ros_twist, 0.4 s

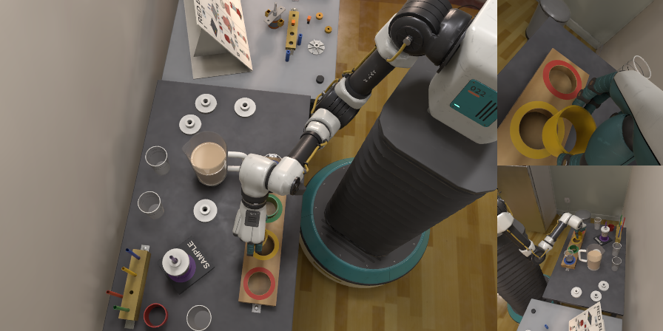R 471 -246 107, 0 0 -100, 88 48 0, 53, tips 15 11 125, 24 79 125, 7 78 126, -11 42 56, -22 42 51. Base. Camera 682 -113 1275, -29 -21 -93, -59 80 0

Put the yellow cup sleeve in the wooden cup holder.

twist: {linear: {x: -0.008, y: 0.039, z: -0.035}, angular: {x: 0.00, y: 0.00, z: 0.09}}
gripper: {position: 0.038}
thumb: {thumb_x: 0.000, thumb_y: 0.000, thumb_z: 0.000}
index: {index_x: 0.000, index_y: 0.000, index_z: 0.000}
middle: {middle_x: 0.000, middle_y: 0.000, middle_z: 0.000}
ring: {ring_x: 0.000, ring_y: 0.000, ring_z: 0.000}
little: {little_x: 0.000, little_y: 0.000, little_z: 0.000}
cmd_vel: {linear: {x: 0.000, y: 0.000}, angular: {z: 0.000}}
